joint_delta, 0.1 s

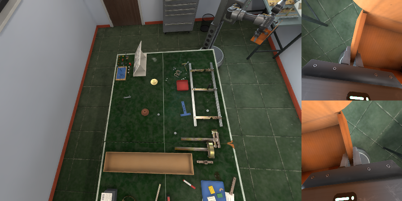R joints 101 7 -115 113 -68 -10 16, 475 -73 163, 21 -1 -98, -4 -100 0, 9. L joints 98 19 -111 116 -71 -13 4, 483 137 163, 20 -1 -98, -4 -100 0, 9. Torso joints 758. Base. Camera 467 -1951 1584, -32 21 -93, 73 67 -10

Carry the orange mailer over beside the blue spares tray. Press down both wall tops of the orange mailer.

R501500500504499499503496 L501500501504499498505491 B564497440
